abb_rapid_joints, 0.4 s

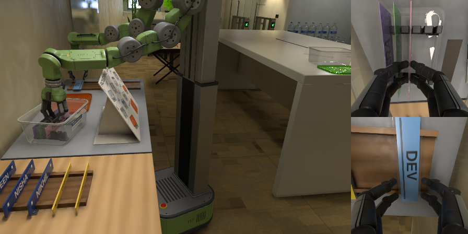R joints 47 24 40 22 32 -103 0, 450 -592 901, 0 0 -100, 96 -26 0, 50, tips 18 -33 146, 18 33 146, -18 33 146, -18 -33 147. L joints -8 33 26 32 34 -102 7, 658 106 925, 8 -5 -99, -83 54 -10, 0, tips 19 8 147, 18 -8 147, -18 -8 146, -18 8 147. Torso joints 823. Base. Camera 694 1243 1410, -44 -80 -41, -88 47 3
T_ROB_R: MoveAbsJ [47.0,24.4,39.6,21.5,32.3,-102.9,0.4], vmax, fine, tool0;
T_ROB_R: g_MoveTo 50.4;
T_ROB_R: Set_thumb [18.5,-33.5,146.4];
T_ROB_R: Set_index [18.4,32.9,146.0];
T_ROB_R: Set_middle [-18.4,33.0,146.3];
T_ROB_R: Set_ring [-18.4,-33.0,146.5];
T_ROB_L: MoveAbsJ [-7.8,33.0,25.6,31.7,34.4,-102.3,6.5], vmax, fine, tool0;
T_ROB_L: g_MoveTo 0.0;
T_ROB_L: Set_thumb [18.8,7.6,146.5];
T_ROB_L: Set_index [18.4,-8.1,146.6];
T_ROB_L: Set_middle [-18.4,-7.9,146.3];
T_ROB_L: Set_ring [-18.4,7.7,146.7];
Set_torso [823.1];
Set_base [0.0,0.0,0.0];

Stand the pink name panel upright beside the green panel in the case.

T_ROB_R: MoveAbsJ [47.1,25.3,37.5,21.3,31.4,-101.1,-0.5], vmax, fine, tool0;
T_ROB_R: g_MoveTo 50.7;
T_ROB_R: Set_thumb [18.5,-33.0,146.5];
T_ROB_R: Set_index [18.4,32.7,146.3];
T_ROB_R: Set_middle [-18.4,32.8,146.5];
T_ROB_R: Set_ring [-18.4,-32.9,146.3];
T_ROB_L: MoveAbsJ [-7.8,33.0,25.5,31.7,34.3,-102.2,6.4], vmax, fine, tool0;
T_ROB_L: g_MoveTo 4.1;
T_ROB_L: Set_thumb [18.8,9.4,146.6];
T_ROB_L: Set_index [18.4,-10.7,146.7];
T_ROB_L: Set_middle [-18.4,-10.5,146.4];
T_ROB_L: Set_ring [-18.4,10.1,146.5];
Set_base [0.1,0.0,0.0];
